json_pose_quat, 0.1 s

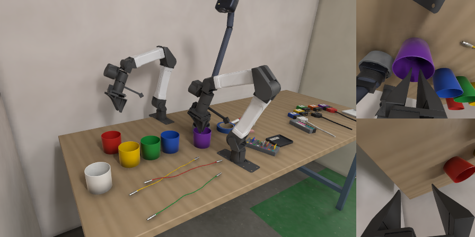R 339 -303 123, 47 8 -88, 19 96 19, 75. L 98 99 82, 10 -31 -95, 97 24 2, 18. Camera 843 819 583, -59 -71 -39, -78 63 2
{"right": {"position": [0.339, -0.303, 0.123], "rotation": [0.236, 0.119, 0.962, 0.072], "gripper": 0.075}, "left": {"position": [0.098, 0.099, 0.082], "rotation": [0.134, 0.611, 0.774, -0.091], "gripper": 0.018}}

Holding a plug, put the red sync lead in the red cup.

{"left": {"position": [0.121, 0.103, 0.113], "rotation": [0.137, 0.598, 0.785, -0.092]}}
